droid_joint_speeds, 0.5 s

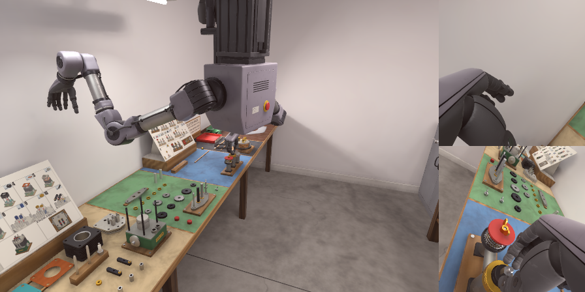R joints -3 52 86 89 -81 -90, 358 -477 952, 1 0 -100, 15 99 0, 17, tips 15 31 125, 22 62 126, 5 63 125, -11 40 66, -27 37 59. L joints 56 26 95 27 -114 3, 593 425 1371, 0 0 -100, -100 0 0, 96, tips 15 12 123, 26 -105 124, 5 -106 125, -16 -106 122, -40 -102 103. Torso joints 789. Base. Camera -585 944 1618, 56 -75 -35, -80 -60 0

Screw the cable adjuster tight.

[-0.06, 0.03, 0.05, 0.03, 0.11, 0.12, 0.91, 0.000, -0.004, 0.000, 0.000, -0.006, -0.001, 0.000, -0.013, 0.000, 0.000, 0.000, 0.000, 0.000, 0.000, 0.000, 0.01, 0.00, -0.01, 0.00, 0.00, 0.00, 0.00, 0.000, 0.000, 0.000, 0.000, 0.000, 0.000, 0.000, 0.000, 0.000, 0.000, 0.000, 0.000, 0.000, 0.000, 0.000, 0.000, 0.000, 0.000, 0.000]
